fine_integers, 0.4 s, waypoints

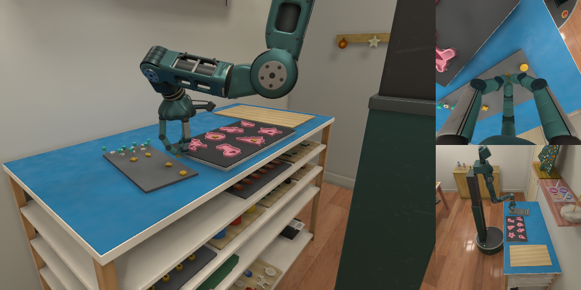R 393 55 849, 0 1 -100, -31 95 1, 5, tips 0 -9 152, 10 6 153, -10 6 153. Base. Camera -139 509 1115, 61 -71 -34, -76 -65 -1
39284,5530,84934,4894,-31009,-157,495,0,-860,15236,1027,593,15318,-1027,593,15304,0,0,0

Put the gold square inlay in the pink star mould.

38323,-8948,84847,1952,-31317,-38,0,0,-244,14939,13,85,14790,-108,82,14792,2,0,-2
